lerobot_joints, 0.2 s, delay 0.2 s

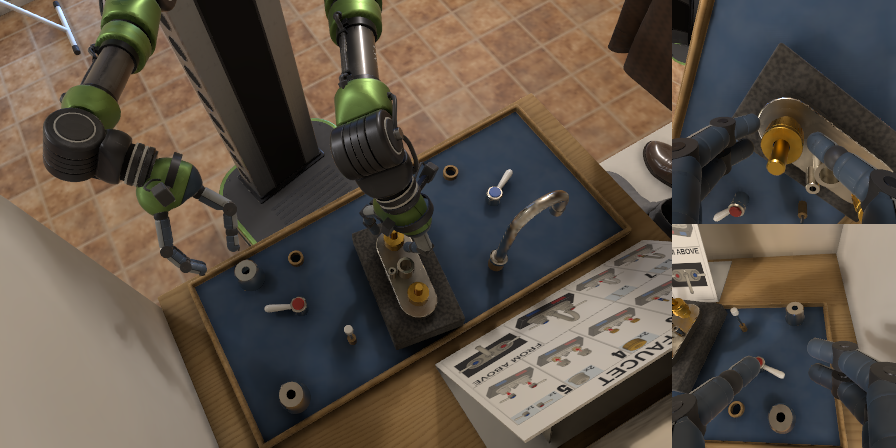R joints 43 -21 122 60 -91 41, 439 -335 210, 76 -8 -65, -10 -100 0, 38, tips 0 -28 145, 12 27 146, -12 27 147. L joints -36 27 64 -25 -69 -129, 558 -93 101, -14 -2 -99, 98 17 -14, 40, tips 0 27 145, 12 -28 147, -12 -32 147. Torso joints 804. Base. Camera 833 -326 914, -39 19 -90, 63 76 -12
{"right_j1.pos": 43.0, "right_j2.pos": -20.5, "right_j3.pos": 122.3, "right_j4.pos": 60.1, "right_j5.pos": -91.5, "right_j6.pos": 41.2, "right_grip.pos": 30, "right_thumb_x.pos": 0.0, "right_thumb_y.pos": -28.3, "right_thumb_z.pos": 145.1, "right_index_x.pos": 11.5, "right_index_y.pos": 27.1, "right_index_z.pos": 146.4, "right_middle_x.pos": -11.5, "right_middle_y.pos": 27.4, "right_middle_z.pos": 146.7, "left_j1.pos": -36.4, "left_j2.pos": 26.6, "left_j3.pos": 63.8, "left_j4.pos": -24.6, "left_j5.pos": -69.0, "left_j6.pos": -129.2, "left_grip.pos": 32, "left_thumb_x.pos": 0.0, "left_thumb_y.pos": 27.4, "left_thumb_z.pos": 145.2, "left_index_x.pos": 11.5, "left_index_y.pos": -27.6, "left_index_z.pos": 146.8, "left_middle_x.pos": -11.5, "left_middle_y.pos": -31.9, "left_middle_z.pos": 147.0, "t1.pos": 803.7, "forward.pos": 0.0, "left.pos": 0.0, "turn_left.pos": 0.0}

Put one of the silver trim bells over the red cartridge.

{"right_j1.pos": 42.9, "right_j2.pos": -20.6, "right_j3.pos": 122.4, "right_j4.pos": 60.1, "right_j5.pos": -91.4, "right_j6.pos": 41.2, "right_grip.pos": 30, "right_thumb_x.pos": 0.0, "right_thumb_y.pos": -28.1, "right_thumb_z.pos": 145.0, "right_index_x.pos": 11.5, "right_index_y.pos": 26.8, "right_index_z.pos": 146.3, "right_middle_x.pos": -11.5, "right_middle_y.pos": 27.3, "right_middle_z.pos": 146.8, "left_j1.pos": -36.2, "left_j2.pos": 26.4, "left_j3.pos": 68.6, "left_j4.pos": -23.9, "left_j5.pos": -73.1, "left_j6.pos": -131.4, "left_grip.pos": 30, "left_thumb_x.pos": 0.0, "left_thumb_y.pos": 28.0, "left_thumb_z.pos": 145.2, "left_index_x.pos": 11.5, "left_index_y.pos": -27.5, "left_index_z.pos": 146.9, "left_middle_x.pos": -11.5, "left_middle_y.pos": -27.2, "left_middle_z.pos": 146.7, "t1.pos": 803.8, "forward.pos": 0.0, "left.pos": -0.4, "turn_left.pos": -0.1}
